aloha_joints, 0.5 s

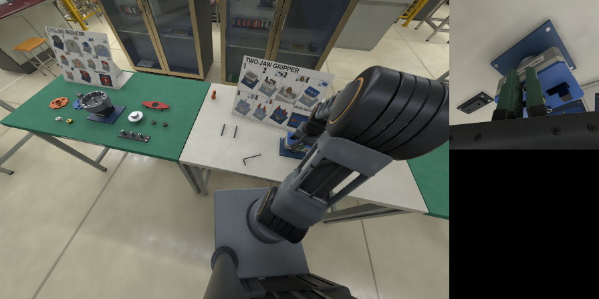R joints 34 10 128 0 41 9, 347 -190 98, 1 -1 -100, 67 74 0, 9. Torso joints 449. Base. Camera 7 163 661, 51 -3 -86, -5 -100 0
[0.586, 0.182, 2.235, 0.000, 0.715, 0.149, 0.09, 0.449, 0.000, 0.000, 0.000]

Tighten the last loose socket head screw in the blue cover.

[0.563, 0.204, 2.205, 0.002, 0.721, 1.349, 0.00, 0.449, 0.000, 0.000, 0.000]
